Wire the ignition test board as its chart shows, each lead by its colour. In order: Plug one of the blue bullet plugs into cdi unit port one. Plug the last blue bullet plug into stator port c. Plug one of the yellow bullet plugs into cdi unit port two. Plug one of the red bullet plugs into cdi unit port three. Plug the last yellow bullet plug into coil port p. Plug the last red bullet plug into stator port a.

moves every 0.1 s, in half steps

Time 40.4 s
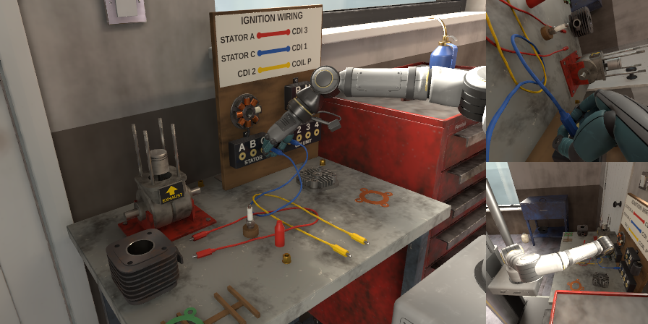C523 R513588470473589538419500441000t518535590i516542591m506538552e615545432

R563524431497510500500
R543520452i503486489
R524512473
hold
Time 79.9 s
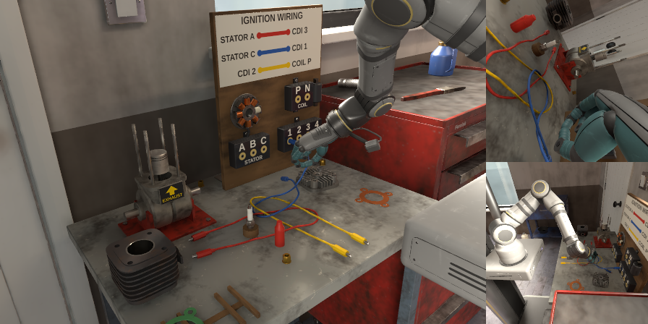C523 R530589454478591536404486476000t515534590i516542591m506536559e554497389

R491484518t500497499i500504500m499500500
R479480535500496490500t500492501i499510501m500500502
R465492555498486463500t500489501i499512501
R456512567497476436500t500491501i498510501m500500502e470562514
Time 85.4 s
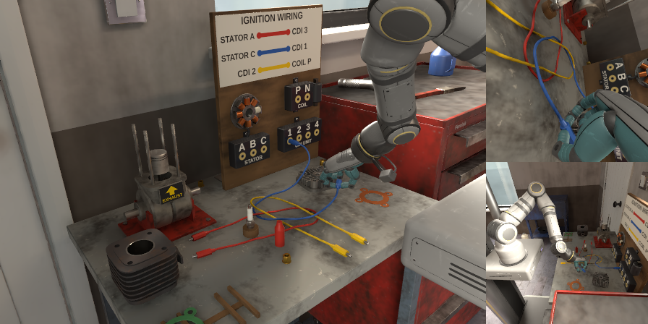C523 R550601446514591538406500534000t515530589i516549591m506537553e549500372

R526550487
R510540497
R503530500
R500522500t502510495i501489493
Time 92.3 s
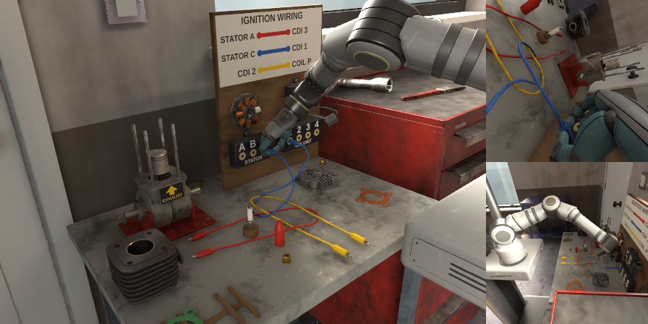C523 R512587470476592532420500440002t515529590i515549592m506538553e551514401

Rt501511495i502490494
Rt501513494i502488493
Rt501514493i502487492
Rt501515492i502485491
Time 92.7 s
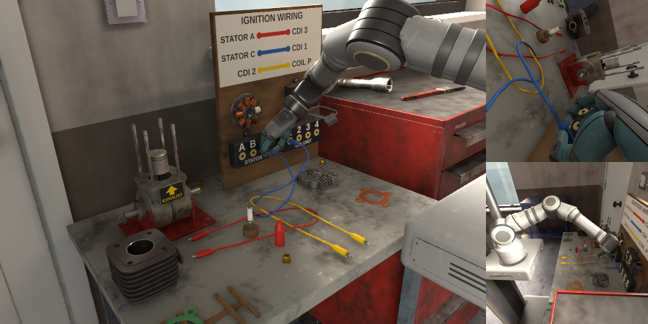C523 R512587470476592532420500440001t516529590i518548592m506538553e551514401

Rt501516491
Rt502517490i501485490
R497498505t503522485i503480484
R495498509t503523484i504479483
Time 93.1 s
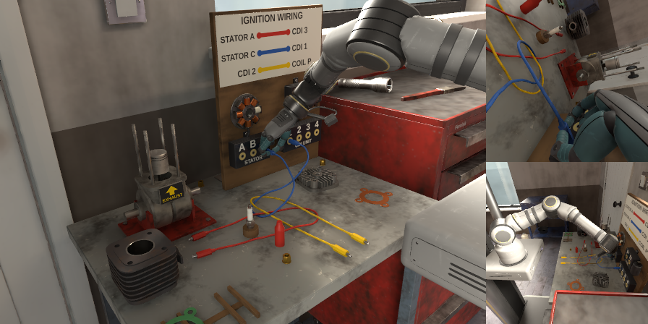C523 R511587470476592532420500440001t516529590i516548592m506538553e551514401

R493498513t503524484i505478483
R493498516
R492498519
R492498522
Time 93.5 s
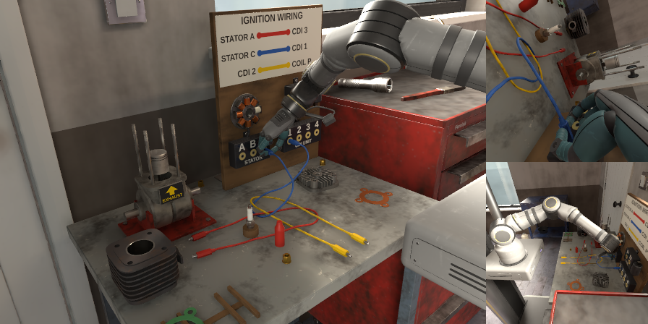C523 R510587471476592532420500440000t518531590i515549592m506538553e552515402

R492498522
R492498525
R492498525
R492498522501502502500
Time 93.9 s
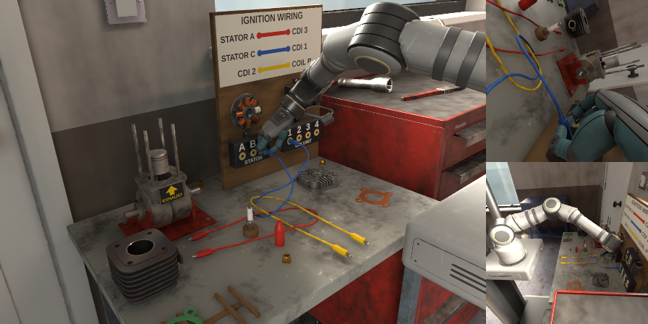C523 R510587472476592532420500439000t521532589i515549592m506538553e552516404

R494498521
Rt498520486
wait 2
R498498520t497520487i505477482
hold
R499498521
R500498523
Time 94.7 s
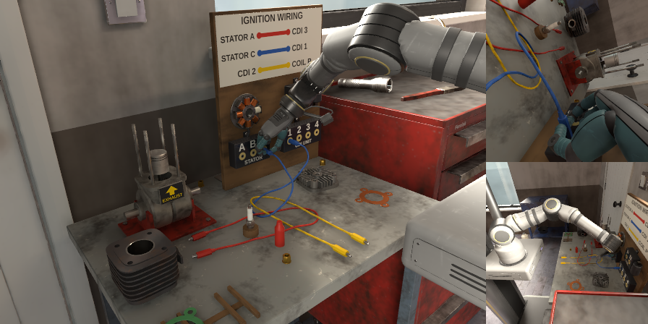C523 R510587472475591532420500439000t522532588i516549592m506538553e552516404

hold
hold
hold
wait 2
R500498513
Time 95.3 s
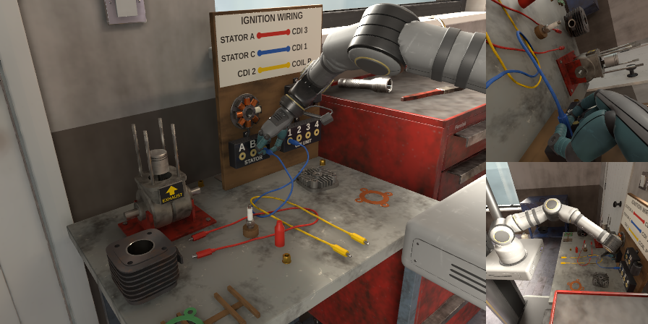C523 R510587473475591532421500439000t522533588i516550592m506538553e552516405

R501498507
R503498503
R502498499
R502498499
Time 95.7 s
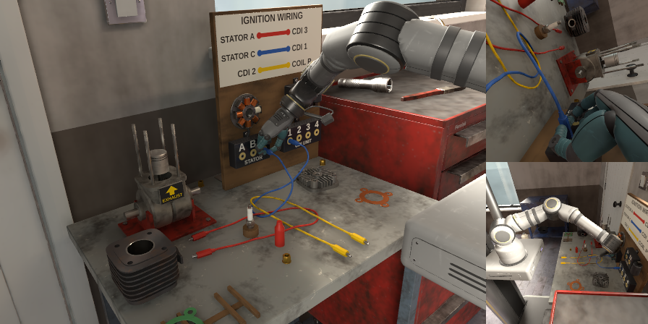C523 R510587472475591533420500440000t521533589i515550592m506538553e552515403

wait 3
Rt498519487i505478483
Rt498515491i504481487
Rt497511494i503485491
Rt497507496i502488493
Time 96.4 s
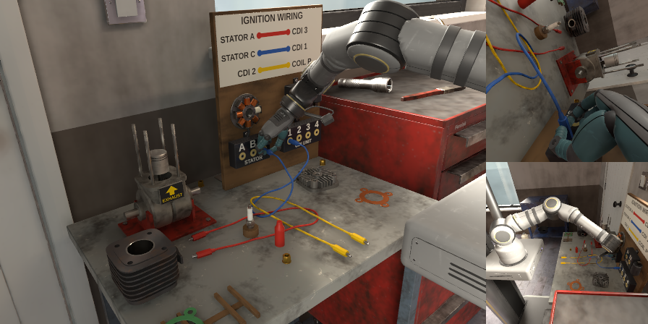C523 R510587472476591532420500440000t520532589i515549593m506538553e552515403

Rt497506497i502490495
Rt497505498i501492496
Rt497505498i498493496
Rt498504498i500494496
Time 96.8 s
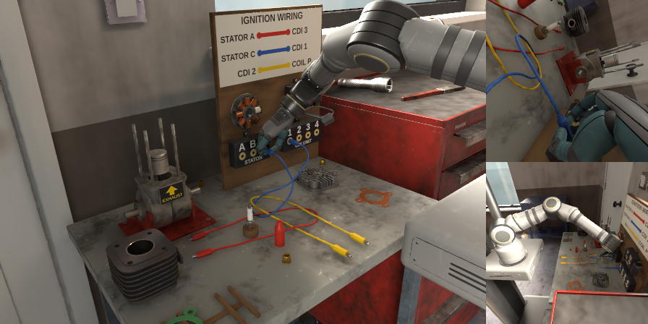C523 R510587472476591532420500440001t519530589i515549593m506538553e552515403

R500500503t499502499i500497498
R501500502t501500500i501500500
R505500496500494500500t501500500i501501500
R511500488500486500500t500499500i500501500
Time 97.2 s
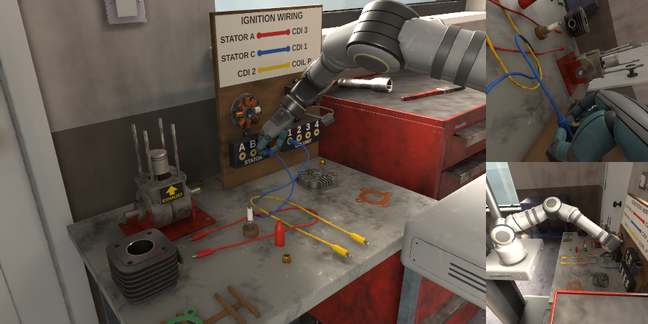C523 R510587472475591532421500439003t519529590i516551593m506538553e552515403

R516502479500476500500t500498500i501502500
R521502475500472500500t500497500i500503500
R518502478500474500500t498492501i500508499m500499504
R514500486t497494502i499505499m500500505
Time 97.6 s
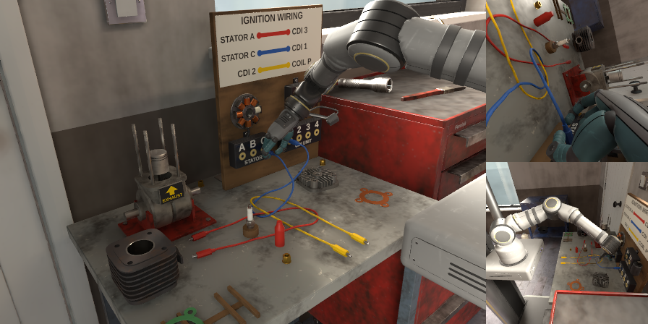C523 R512587468471591529429500430008t519526590i516554593m506538553e552514403

Rt496496501i498503499m500500505
R503498497m500500505
Rm500499504
Rm500499504
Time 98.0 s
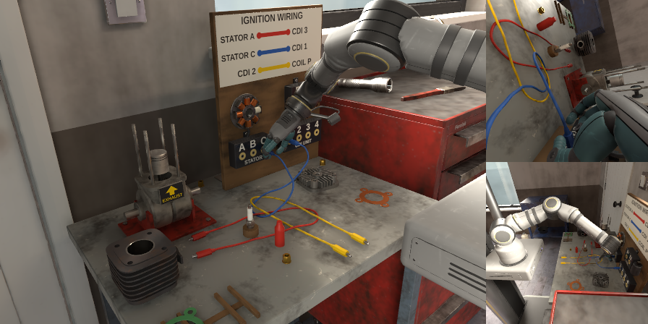C523 R513587467470591528431500427013t515522591i514557592m506537561e552514403

Rt499500500
hold
R500498500t500503500i501496500
Rt500505500i501494500
hold
Ri501494500
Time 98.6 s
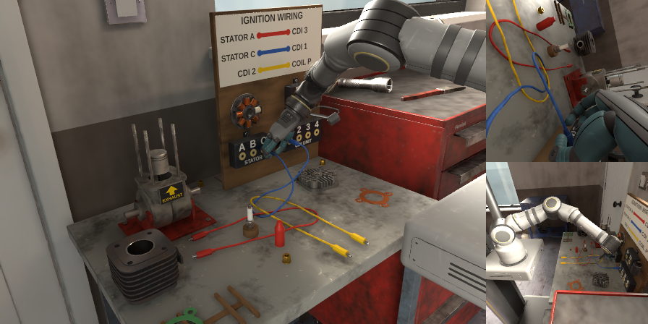C523 R513587467470591528431500427006t515526591i515553592m506537562e552514403

R501498502i501494500
Rt500501500i500494500
Rt500502499i500494499
Rt500503500i500495499
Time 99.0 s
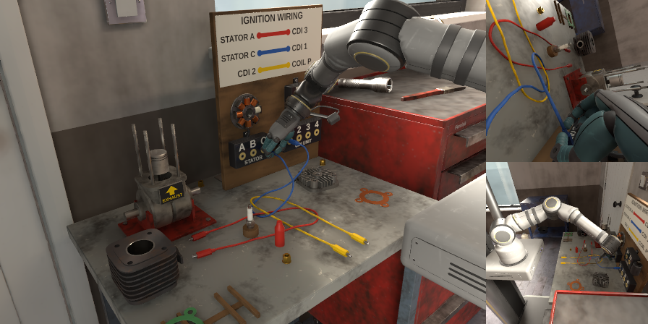C523 R513587467470591528431500427001t515527591i515546592m506537562e552514403

Rt500504500i500499500
Rt500504500
Rt500504498i501495497
Rt501510494i503488493m500500498
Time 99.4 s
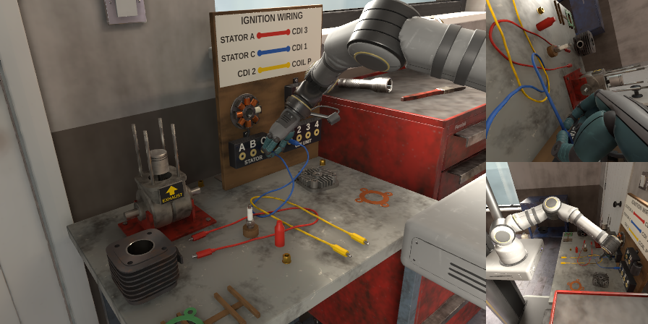C523 R513587467470591528431500427000t515530591i515546593m506537562e552514403

Rt502516489i504482487m500500497
Rt501513492i503486490
Rt500509495i502491494m500500497
R500498503t500508496i502492495m500500497
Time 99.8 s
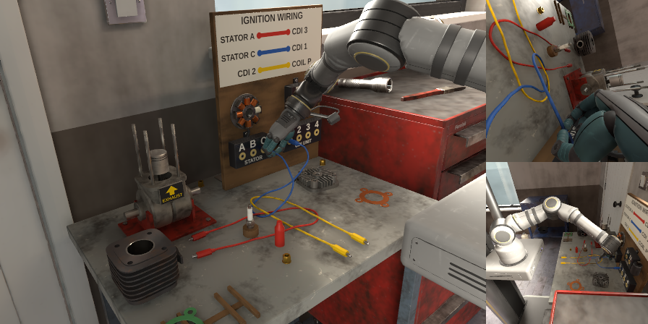C523 R513587467470591528431500427000t516530590i516543591m506537558e552514403

R498498504
Rm500500497
R498498504t500510495i502490494
Rt501512494i503488492m500500498
Rt501514493i503487491m500500498
Rt501516491i503485489
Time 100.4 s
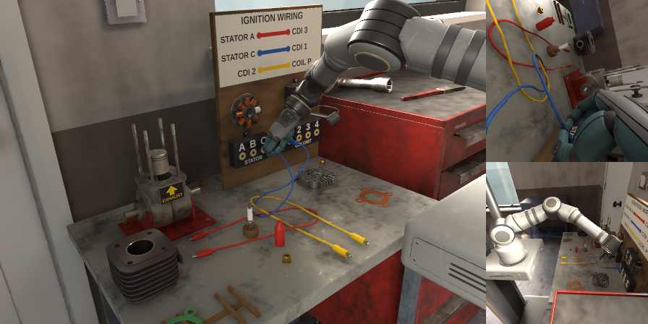C523 R513587468470591528431500427000t516530590i516543591m506537554e552514404

Rt502517490i504484488m500501498
R498500507t502519488i504483486
R495500509
R493500513
R491500518
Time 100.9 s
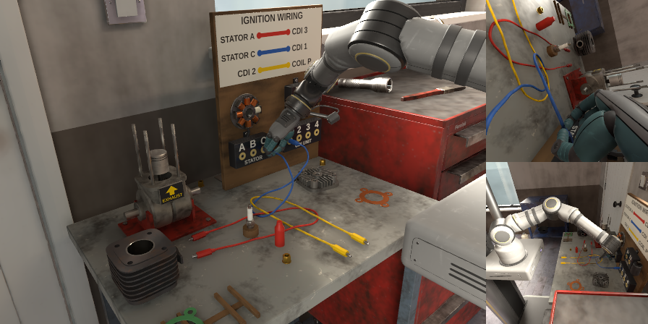C523 R513587468471591528431500427000t516531589i516543591m506538553e553515404

R488500520
R486500521
hold
hold
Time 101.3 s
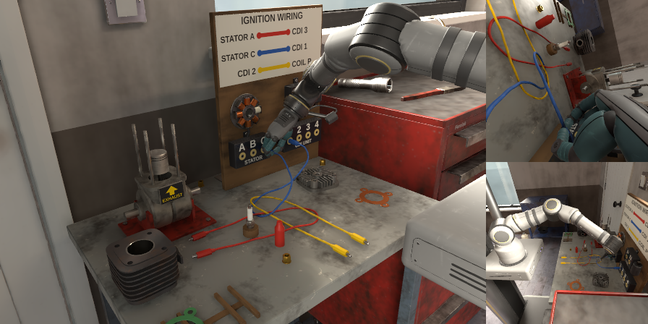C523 R512587469471591528431500427000t517531589i516543591m506538553e553516405

R493498516
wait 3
R497498505
R502498499
R502498496
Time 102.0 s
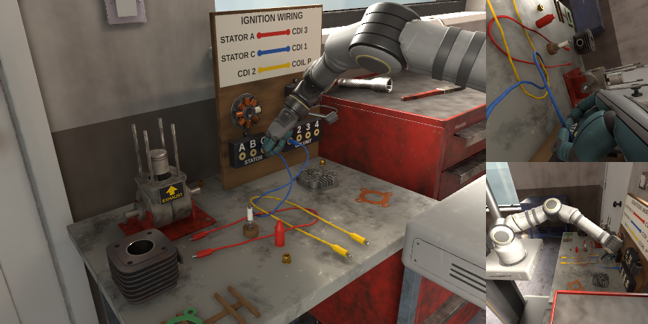C523 R512587469470591528431500427000t517531589i516543591m506538553e553515405

hold
hold
R502500499
Rt500514492i503485490
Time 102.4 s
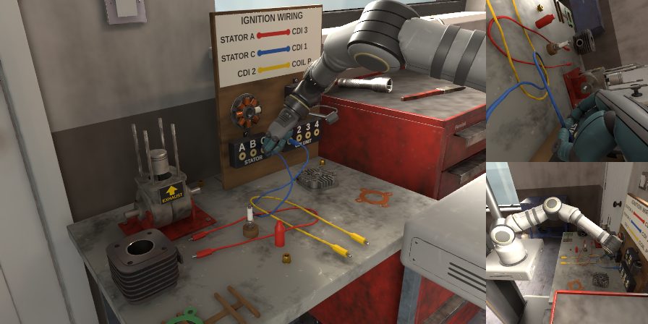C523 R512587469470591528431500427000t516531589i516543591m506538553e553515404

Rt500510495i502489493m500500499
Rt500508497i502491495
R503498497
Ri502490494
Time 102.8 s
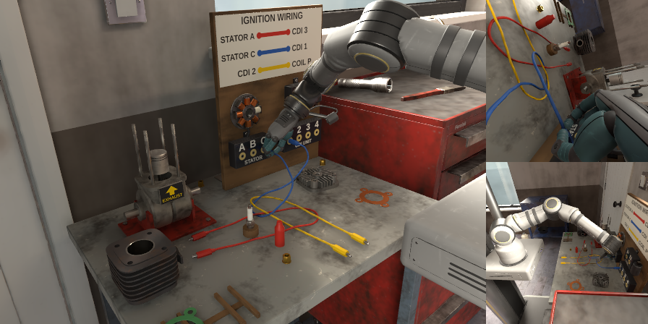C523 R512587468470591528431500427000t516530590i516544592m506538552e553515404

hold
Rt501511494i503488492m500500501
Rt501513493i503487491
Rt501515491i503485489
Rt501517490i504484487
hold
Rt501512493i503489491m500499502
R500498500t500506497i501497496m499498506
Rt499495500i499509499m499499505
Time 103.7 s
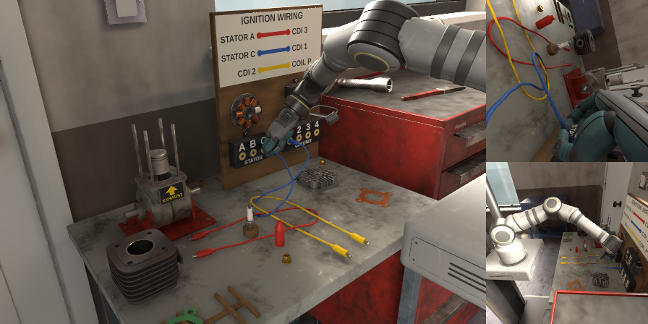C523 R513587468470591528431500427000t516531590i516544592m506537554e553515404

R502498499t499492501i499512500m499500508
Rt499491501i499513500
Ri499507501m500500504
R501498502t499498500i499502500
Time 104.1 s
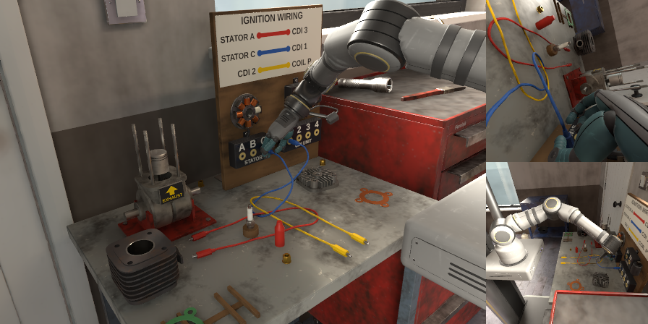C523 R513587468470591528431500427012t514522591i514557592m505536562e553514404

Rt500501500i500499500
R504492499
R506484495i500499500
R514468486e495480481
R525456474499500498500
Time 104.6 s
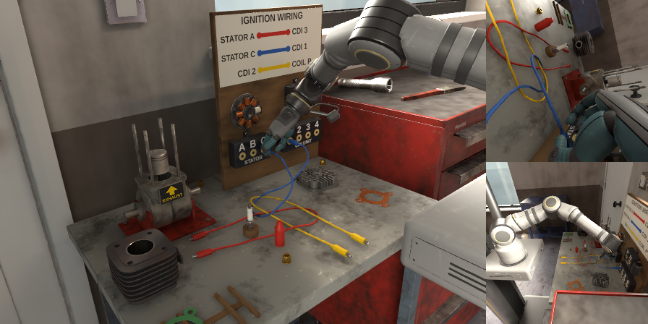C523 R513585467470591528431500427010t515524591i514556592m505536562e552513403

R545448448495500494500
R560452418487502487500
R571474391473506473500
R574502375456510458500e488472438
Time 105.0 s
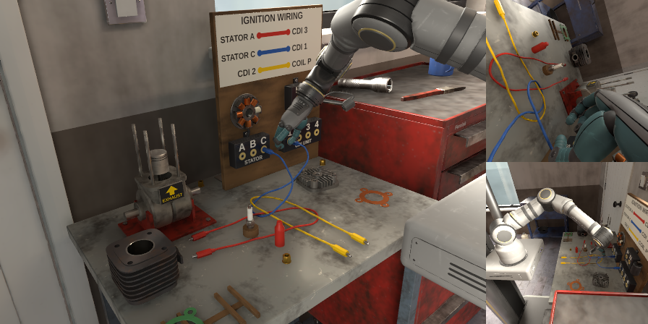C523 R520578459474593525431500428010t515524591i514556592m505536562e552504394

R572532370439514444500e482502455
R566550369429516434500e479528474
R566560369423518431500e478542489
R566566372425516432500e484542505
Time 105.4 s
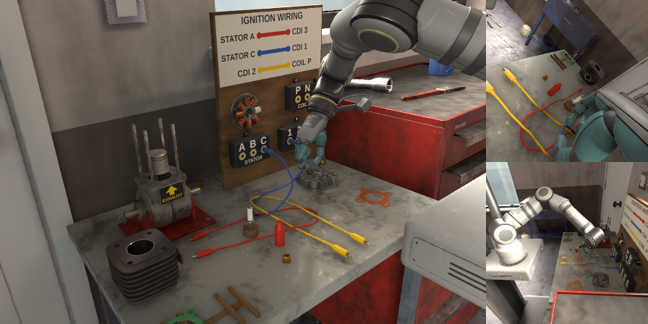C523 R533584435507599491425499434010t515524591i514556592m505536562e549506388

R567574379432514442500e489538512
R561580391446510456500
R548580417464506472500
R533570442
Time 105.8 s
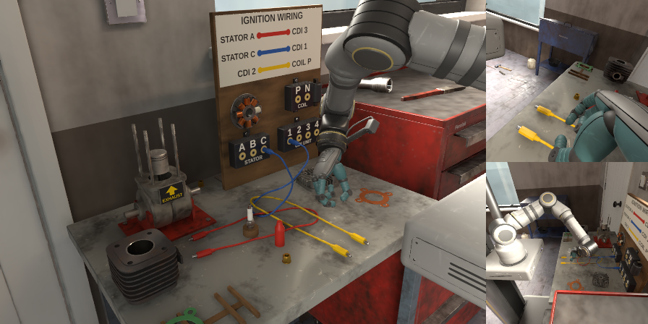C523 R543596416531586459420500439010t515524591i514556592m505536562e547512390

R519546472
R508524488
R503508497
hold
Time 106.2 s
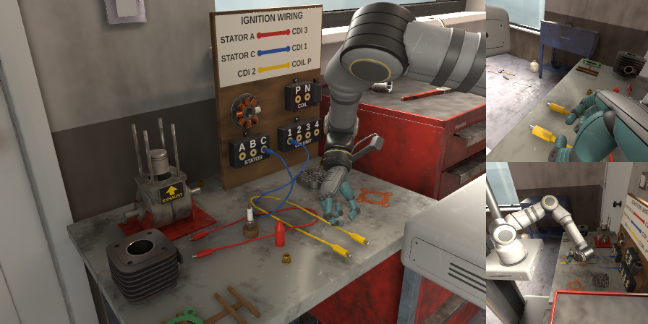C523 R546602412533584456420500440010t515524591i514556592m505536562e546515390

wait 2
R503500500
R505502496
R506504492
R507506489
